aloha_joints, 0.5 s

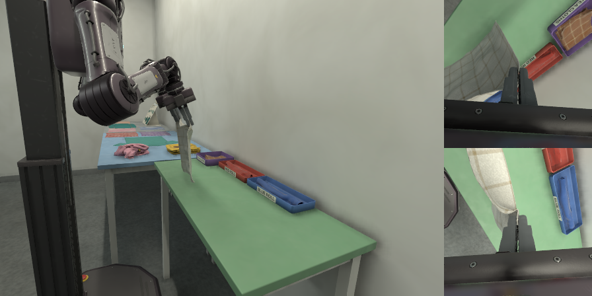R joints 3 35 -51 138 20 -98 -36, 368 -94 275, 41 0 -91, 88 -26 40, 2. L joints -18 -6 -10 136 -69 -102 -155, 368 103 275, 42 0 -91, 67 68 31, 2. Torso joints 871. Base. Camera 116 -933 365, 41 89 -21, 91 -42 3
[-0.308, -0.099, -0.181, 2.379, -1.204, -1.782, -2.704, 0.02, 0.053, 0.616, -0.889, 2.407, 0.348, -1.703, -0.624, 0.02, 0.871, 0.000, 0.000, 0.000]

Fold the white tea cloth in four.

[-0.285, -0.104, -0.173, 2.351, -1.201, -1.779, -2.720, 0.00, 0.045, 0.586, -0.864, 2.381, 0.358, -1.702, -0.666, 0.00, 0.871, -0.089, 0.000, -0.003]
